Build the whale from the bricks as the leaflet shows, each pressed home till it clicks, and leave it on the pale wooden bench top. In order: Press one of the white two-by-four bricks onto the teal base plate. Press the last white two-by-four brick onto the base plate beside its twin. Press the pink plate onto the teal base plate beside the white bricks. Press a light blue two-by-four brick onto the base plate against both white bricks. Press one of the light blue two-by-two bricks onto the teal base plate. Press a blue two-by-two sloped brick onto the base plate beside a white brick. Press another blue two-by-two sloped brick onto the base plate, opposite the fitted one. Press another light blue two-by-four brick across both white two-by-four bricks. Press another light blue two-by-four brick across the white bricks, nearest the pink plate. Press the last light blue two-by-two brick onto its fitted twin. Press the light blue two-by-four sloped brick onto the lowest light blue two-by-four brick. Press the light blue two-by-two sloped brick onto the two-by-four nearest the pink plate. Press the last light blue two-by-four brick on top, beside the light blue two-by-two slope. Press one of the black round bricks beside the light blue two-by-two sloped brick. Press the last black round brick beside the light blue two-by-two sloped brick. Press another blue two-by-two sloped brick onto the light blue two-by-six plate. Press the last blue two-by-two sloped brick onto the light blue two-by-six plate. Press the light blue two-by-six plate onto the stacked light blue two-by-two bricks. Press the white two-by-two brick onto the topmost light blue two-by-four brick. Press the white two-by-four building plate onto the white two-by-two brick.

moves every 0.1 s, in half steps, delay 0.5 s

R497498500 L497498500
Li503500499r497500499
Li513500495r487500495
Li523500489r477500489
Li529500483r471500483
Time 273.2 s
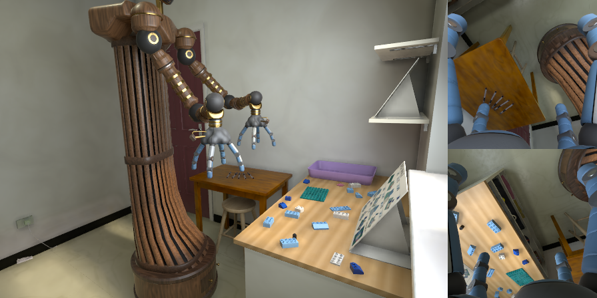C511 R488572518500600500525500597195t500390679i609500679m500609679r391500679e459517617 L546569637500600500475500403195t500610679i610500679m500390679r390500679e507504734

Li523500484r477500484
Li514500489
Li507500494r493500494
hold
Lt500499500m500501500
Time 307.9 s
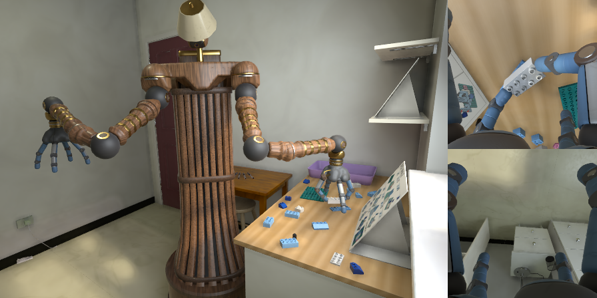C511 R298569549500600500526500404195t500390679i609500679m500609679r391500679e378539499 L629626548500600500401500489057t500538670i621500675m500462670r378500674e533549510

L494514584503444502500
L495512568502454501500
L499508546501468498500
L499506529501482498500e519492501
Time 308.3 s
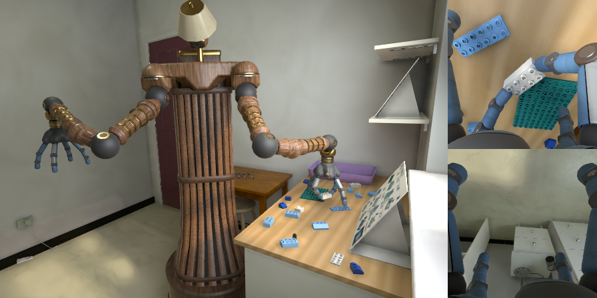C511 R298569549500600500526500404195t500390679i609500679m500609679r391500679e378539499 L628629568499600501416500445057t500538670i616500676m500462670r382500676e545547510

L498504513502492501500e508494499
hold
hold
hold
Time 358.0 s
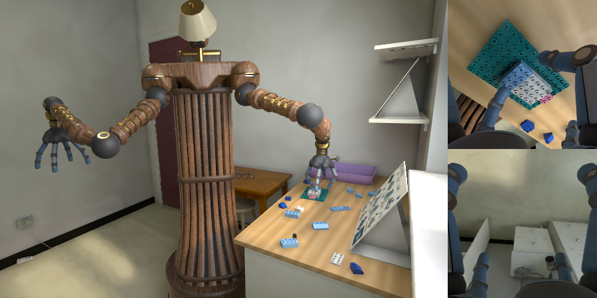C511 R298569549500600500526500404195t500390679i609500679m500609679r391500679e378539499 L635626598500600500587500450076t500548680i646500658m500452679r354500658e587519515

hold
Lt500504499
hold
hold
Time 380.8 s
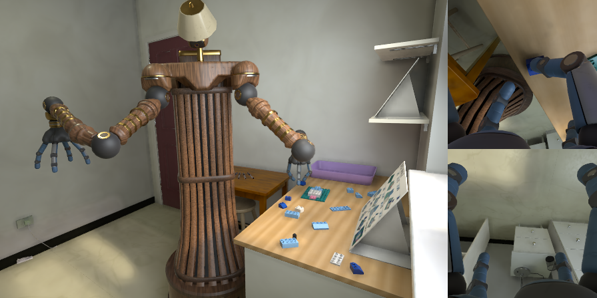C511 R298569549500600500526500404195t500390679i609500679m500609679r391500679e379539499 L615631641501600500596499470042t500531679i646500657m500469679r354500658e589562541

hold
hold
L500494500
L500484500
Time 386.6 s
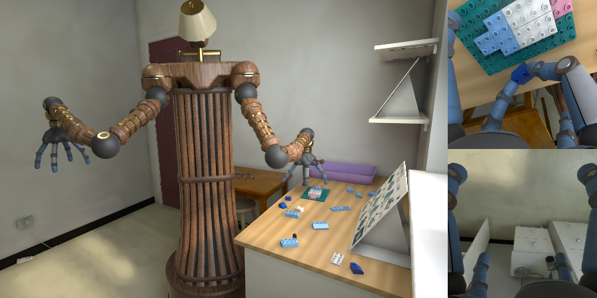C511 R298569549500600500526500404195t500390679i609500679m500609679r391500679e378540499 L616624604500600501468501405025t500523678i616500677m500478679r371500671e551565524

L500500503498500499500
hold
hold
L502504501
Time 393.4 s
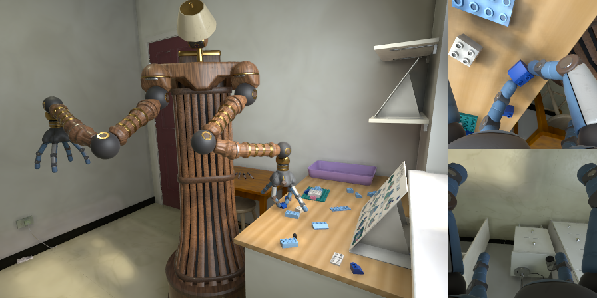C511 R298569549500600500526500404195t500390679i609500679m500609679r391500679e378540499 L570634557500600500418500443030t500524678i645500658m500475679r354500658e474544523

Lt500478487i492500506r508500506
Li492500506m500530481r508500506
Li492500506r508500506
Li492500505r508500505
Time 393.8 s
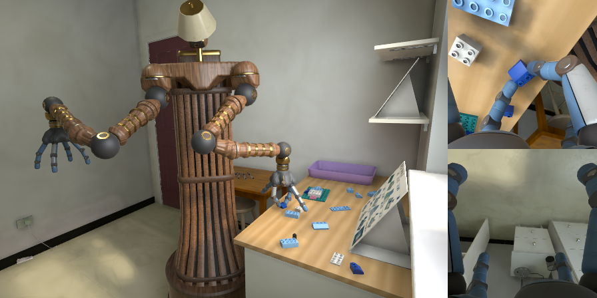C511 R298569549500600500526500404195t500390679i609500679m500609679r391500679e378540499 L570634557500600500418500443026t500523677i643500661m500477677r358500661e474544523

L503498502i492500505r508500505
L503490502i493500504r508500505
L505480504i492500504r508500505
L519474511500498500500i493500504r508500504
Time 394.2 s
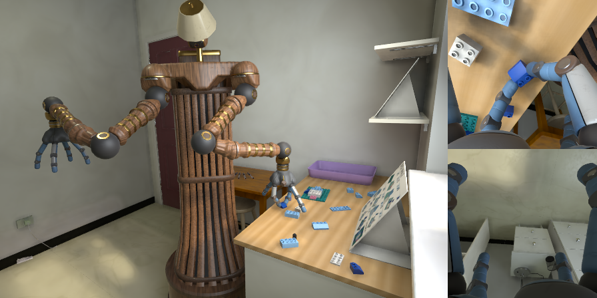C511 R298569549500600500526500404195t500390679i609500679m500609679r391500679e378540499 L570634557500600500418500443025t500522677i633500668m500477677r367500668e474544523

L539474521500494500500i493500503r505500502
L567478531500488500500i494500503r503500501
L588482541499484502500r504500502
L605486549499480502500
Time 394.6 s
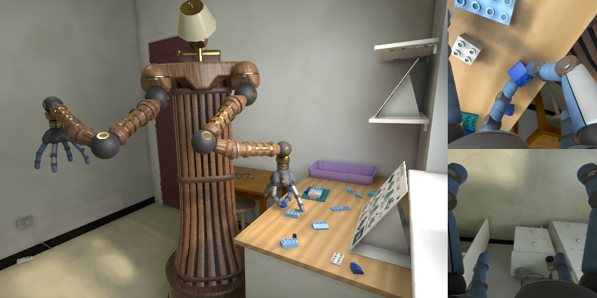C511 R298569549500600500526500404195t500390679i609500679m500609679r391500679e378540499 L570632557500600500418500443025t500522677i625500673m500477677r375500673e475544523

L615490553500478500500
L616492554498480499500
L612494553498480499500
L614496554501478498500
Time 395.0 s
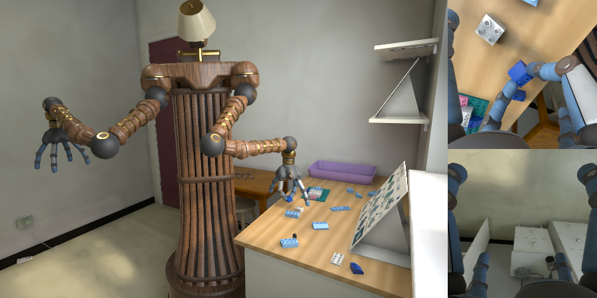C511 R298569549500600500526500404195t500390679i609500679m500609679r391500679e378540499 L583627563500600500423500437025t500522677i617500676m500477677r381500676e492550517

L615498553501478498500
L604502547500482497500
L585506539500486497500
L560508526500490497500
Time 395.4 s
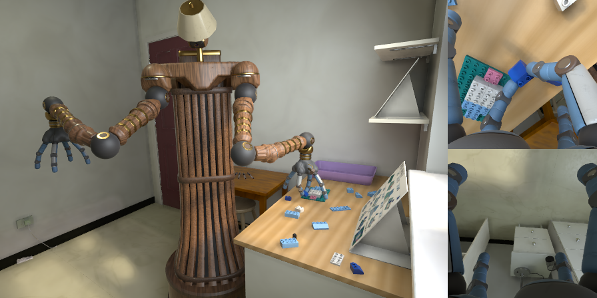C511 R298569549500600500526500404195t500390679i609500679m500609679r391500679e378539499 L608625574499600499434499425025t500522677i616500677m500477677r384500677e525558515

L536506516500494497500
L517504507500496497500
hold
L500500500500500497500
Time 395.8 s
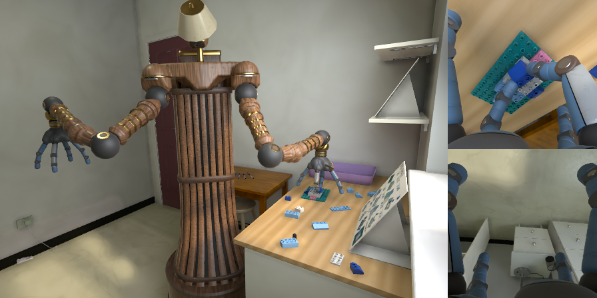C511 R298569549500600500526500404195t500390679i609500679m500609679r391500679e378539499 L633626585498600500446499416025t500522677i616500677m500477677r384500677e552561520

hold
hold
L500502500
L500508500501498498500
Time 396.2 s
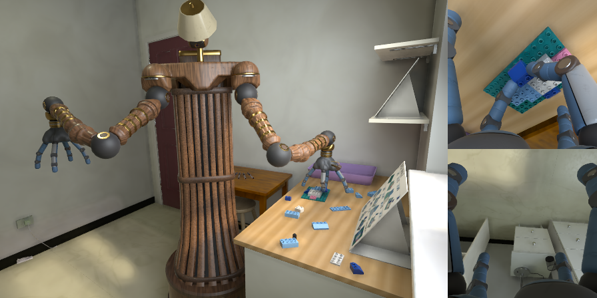C511 R298569549500600500526500404195t500390679i609500679m500609679r391500679e378540499 L636626586499600500448499414025t500522677i616500677m500477677r384500677e557561522

L499518502
L498524503
L498522503
L499514504
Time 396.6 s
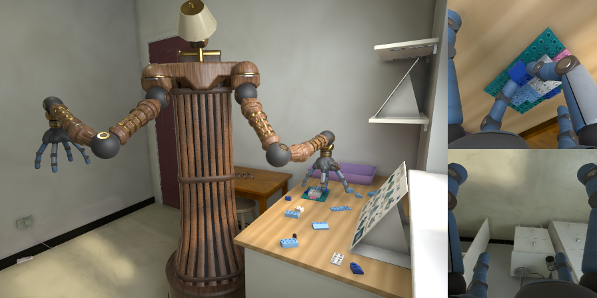C511 R298569549500600500526500404195t500390679i609500679m500609679r391500679e378540499 L636627586500600500448500414025t500522677i616500677m500477677r384500677e556561522

L500508503
L499506502
L499508502
L502508501
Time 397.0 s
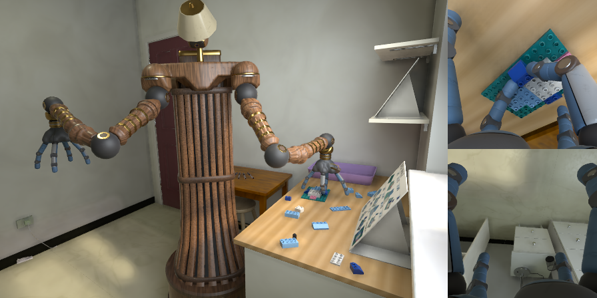C511 R298569549500600500526500404195t500390679i609500679m500609679r391500679e378540499 L635631586500600500449500414025t500522677i616500677m500477677r384500677e554563522

L502510501
L502514501
L502514501
L502516501
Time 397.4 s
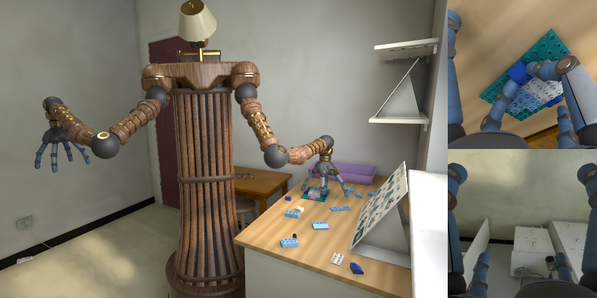C511 R298569549500600500526500404195t500390679i609500679m500609679r391500679e378540499 L635633586501600500449500414025t500522677i616500677m500477677r384500677e554563523

hold
hold
hold
L500510503t500489494m500518491
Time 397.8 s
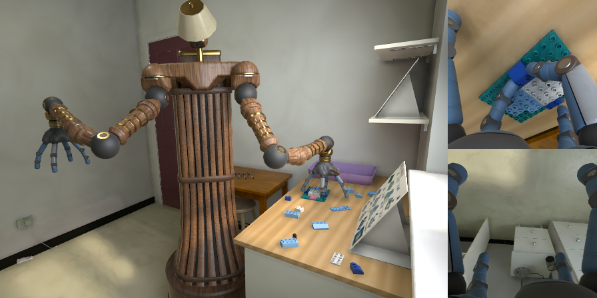C511 R298569549500600500526500404195t500390679i609500679m500609679r391500679e378540499 L635633586501600500449500414025t500522677i616500677m500477677r384500677e554564523

L500506503t500499499m500502499
L502504501t500501500m500499500
L502502501t500501500m500499500
L499500502t500501500m500498500
L500496503t500502500m500498500
L502488501t500503500m500497500
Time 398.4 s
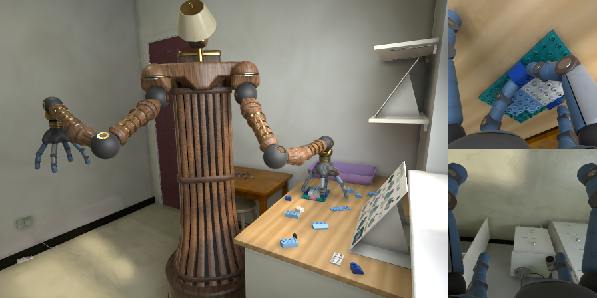C511 R298569549500600500526500404195t500390679i609500679m500609679r391500679e378540499 L635633586501600500449500414025t500522677i616500677m501477677r384500677e554564523

L504480501499502502500
L519474501499506502500t500502500i508500496r491500496
L539470501500512500500t500504501i517500490m500496501r483500491
L567476499500520500500t500510501i523500486m500490501r483500490e549492513
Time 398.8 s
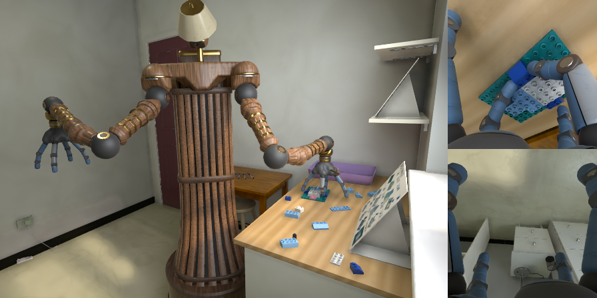C511 R298569549500600500526500404195t500390679i609500679m500609679r391500679e378540499 L635633587501600500449500414032t500525677i616500677m500474678r384500677e554564523

L592484499500526500500t500515501i518500488m500485501r486500491e568492522
L610490498500532500500t500516501i513500490m500484501r489500491e578494532
L621496496498536499500i507500494r489500491e584494538
L627500495500538497500i505500496r495500496e587488543
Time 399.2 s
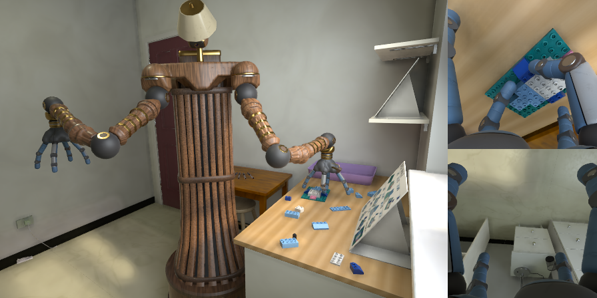C511 R298569549500600500526500404195t500390679i609500679m500609679r391500679e378540499 L640627586500600500445500417037t500528677i623500674m500472678r376500674e558563523

L627502498500538497500t500502500i503500497e585482546
L626504497498538496500r495500496e586478552
L621508496498536496500r495500496e583474552
L607508495498532496500i505500496e573474550
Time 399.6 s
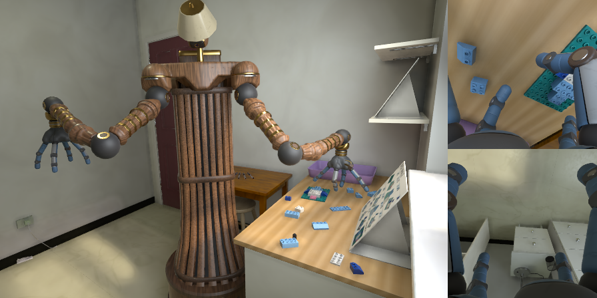C511 R298569549500600500526500404195t500390679i609500679m500609679r391500679e378540499 L663625585499600500427499432070t500545679i643500660m500455679r362500664e576561530

L588508497498528496500i505500496e559476545
L560508499499518494500
L536504498499510494500
L514500498
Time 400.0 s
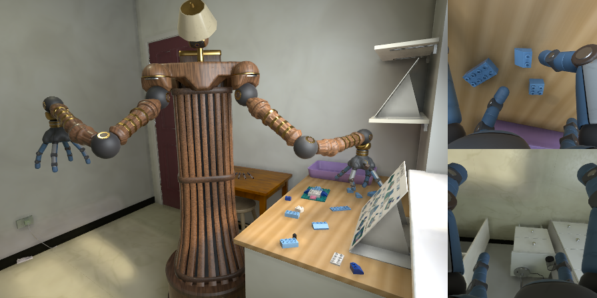C511 R299569549500600500526500404195t500390679i609500679m500609679r391500679e378540499 L693627584498600500409498458075t500547679i641500662m500453679r356500659e597556542

L503498500500502497500
hold
hold
hold
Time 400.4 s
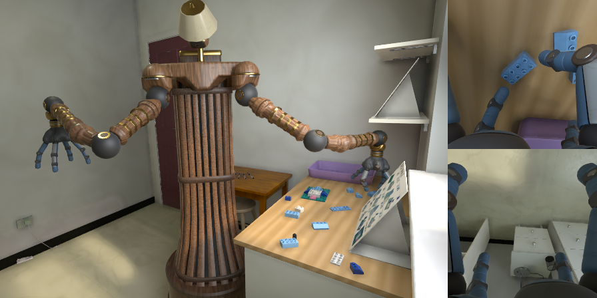C511 R299569549500600500526500404195t500390679i609500679m500609679r391500679e378540499 L705628583499600500405499470075t500547679i646500658m500453679r354500658e607551550

hold
L497498500
hold
L496496502
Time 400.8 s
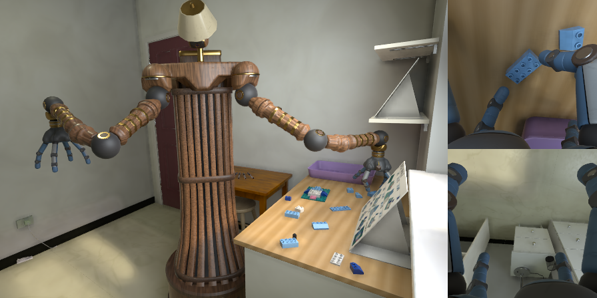C511 R299569549500600500526500404195t500390679i609500679m500609679r391500679e378540499 L705628583500600500404500470075t500547679i646500658m500453679r354500658e607552550

hold
hold
hold
L499508502
L499516502
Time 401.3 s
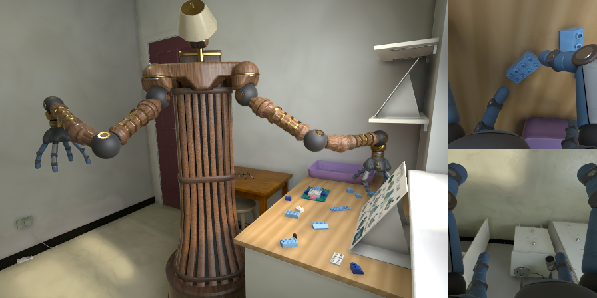C511 R299569549500600500526500404195t500390679i609500679m500609679r391500679e378540499 L705628583500600500404500470075t500547679i646500658m500453679r354500658e607552550

L499520502
L499520502
L498516503
L499508502
L499502502
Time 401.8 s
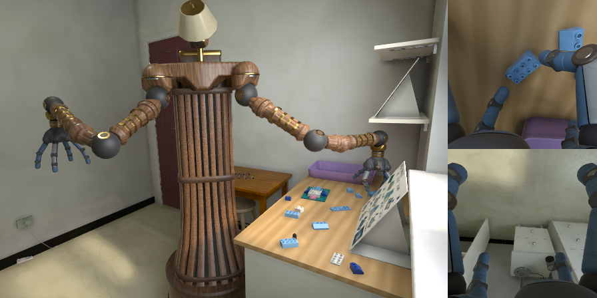C511 R299569549500600500526500404195t500390679i609500679m500609679r391500679e378540499 L705630583500600500404500471075t500547679i646500658m500453679r354500658e607552551

L497500500
Lt500497500m500504500
Lt500495500m500506500
Lt500495500
